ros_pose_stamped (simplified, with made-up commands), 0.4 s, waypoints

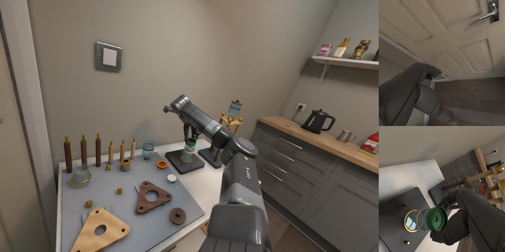R 333 -744 144, -29 5 -96, -18 -98 0, 51, tips 15 11 125, 24 78 125, 6 78 125, -10 43 56, -22 42 51. L 568 79 382, 0 0 -100, -100 0 0, 96, tips 15 12 123, 21 -106 124, 4 -106 125, -13 -107 122, -28 -104 102. Base. Head -68 17. Camera 163 -90 495, 27 -89 -38, -90 -37 23
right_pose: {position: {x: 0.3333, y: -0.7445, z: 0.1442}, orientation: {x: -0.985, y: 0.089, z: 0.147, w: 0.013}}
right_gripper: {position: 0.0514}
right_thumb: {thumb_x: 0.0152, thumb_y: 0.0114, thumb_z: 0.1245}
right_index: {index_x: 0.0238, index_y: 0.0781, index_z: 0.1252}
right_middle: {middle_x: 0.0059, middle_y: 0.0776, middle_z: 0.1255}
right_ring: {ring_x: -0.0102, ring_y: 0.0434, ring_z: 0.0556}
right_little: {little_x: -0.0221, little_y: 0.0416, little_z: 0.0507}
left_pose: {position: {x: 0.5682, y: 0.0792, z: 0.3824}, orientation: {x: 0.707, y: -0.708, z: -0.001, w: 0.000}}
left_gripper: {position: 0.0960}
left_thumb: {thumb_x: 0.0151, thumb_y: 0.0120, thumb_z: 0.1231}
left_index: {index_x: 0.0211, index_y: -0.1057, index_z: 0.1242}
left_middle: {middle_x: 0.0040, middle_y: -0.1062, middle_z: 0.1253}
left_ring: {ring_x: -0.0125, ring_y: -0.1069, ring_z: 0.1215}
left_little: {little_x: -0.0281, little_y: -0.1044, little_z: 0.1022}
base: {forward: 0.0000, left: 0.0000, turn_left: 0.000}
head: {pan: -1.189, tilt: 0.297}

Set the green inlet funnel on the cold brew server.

right_pose: {position: {x: 0.3323, y: -0.7440, z: 0.1403}, orientation: {x: -0.985, y: 0.088, z: 0.146, w: 0.013}}
right_gripper: {position: 0.0367}
right_thumb: {thumb_x: 0.0161, thumb_y: 0.0256, thumb_z: 0.1234}
right_index: {index_x: 0.0227, index_y: 0.0703, index_z: 0.1251}
right_middle: {middle_x: 0.0059, middle_y: 0.0718, middle_z: 0.1243}
right_ring: {ring_x: -0.0105, ring_y: 0.0428, ring_z: 0.0559}
right_little: {little_x: -0.0216, little_y: 0.0417, little_z: 0.0510}
left_pose: {position: {x: 0.5681, y: 0.0792, z: 0.3825}, orientation: {x: 0.707, y: -0.708, z: -0.001, w: 0.000}}
head: {pan: -1.186, tilt: 0.298}
